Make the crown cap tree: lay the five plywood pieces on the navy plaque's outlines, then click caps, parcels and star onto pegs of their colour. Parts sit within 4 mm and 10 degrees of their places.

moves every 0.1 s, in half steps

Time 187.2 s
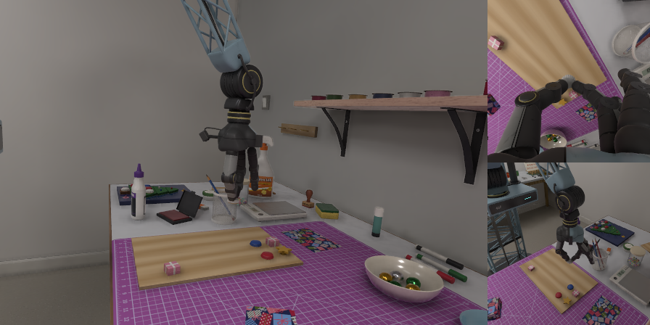C509 R496547448500600500528500596006t500487676i530596676m500516678r470599675e433392401

R444432580
R443442582
R441450587500502500500
R438458592
R435468595
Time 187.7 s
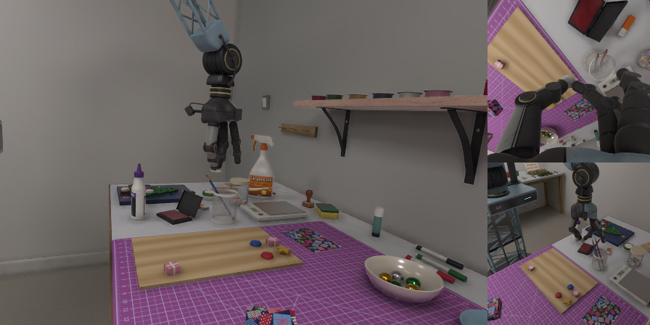C509 R481533469501600500530499595006t500487676i530594676m500516678r470598675e420386408

R433480596
R433488596501502502500
R431496597
R434502598500502500500
R434510598
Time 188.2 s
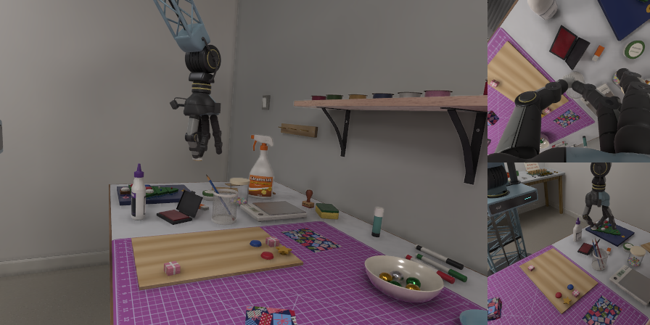C509 R465530491500600500531500595006t500487676i530594676m500516678r470598675e414387420

R433518596
R435524595
R434530594501502502500
R436534593
R435540591502502499500
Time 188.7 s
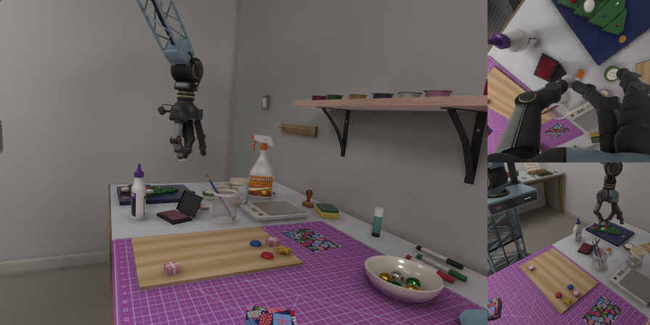C509 R447536517499600499532501595006t500487676i530594676m500516678r470598675e410394435

R437546590
R439550588
R441554587
R442556585502502499500
R441560583
